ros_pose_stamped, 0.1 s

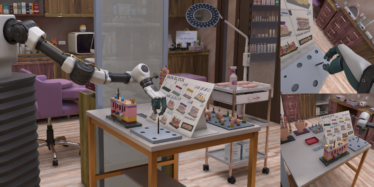R 307 -750 129, 0 0 -100, -29 -96 0, 16, tips 15 31 124, 24 62 125, 6 62 125, -10 40 66, -22 39 60. Base. Camera -1438 -1453 588, 89 41 -19, 42 -91 0
pose: {position: {x: 0.3072, y: -0.7498, z: 0.1291}, orientation: {x: 0.989, y: -0.148, z: 0.001, w: 0.000}}
gripper: {position: 0.0162}
thumb: {thumb_x: 0.0147, thumb_y: 0.0311, thumb_z: 0.1240}
index: {index_x: 0.0238, index_y: 0.0622, index_z: 0.1253}
middle: {middle_x: 0.0064, middle_y: 0.0623, middle_z: 0.1251}
ring: {ring_x: -0.0100, ring_y: 0.0399, ring_z: 0.0659}
little: {little_x: -0.0217, little_y: 0.0392, little_z: 0.0599}
base: {forward: 0.0000, left: 0.0000, turn_left: 0.000}

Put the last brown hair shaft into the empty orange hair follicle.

pose: {position: {x: 0.3079, y: -0.7491, z: 0.1200}, orientation: {x: 0.988, y: -0.152, z: 0.000, w: 0.000}}
gripper: {position: 0.0167}
thumb: {thumb_x: 0.0146, thumb_y: 0.0310, thumb_z: 0.1240}
index: {index_x: 0.0234, index_y: 0.0621, index_z: 0.1255}
middle: {middle_x: 0.0064, middle_y: 0.0630, middle_z: 0.1251}
little: {little_x: -0.0216, little_y: 0.0392, little_z: 0.0600}
base: {forward: 0.0001, left: 0.0000, turn_left: 0.000}
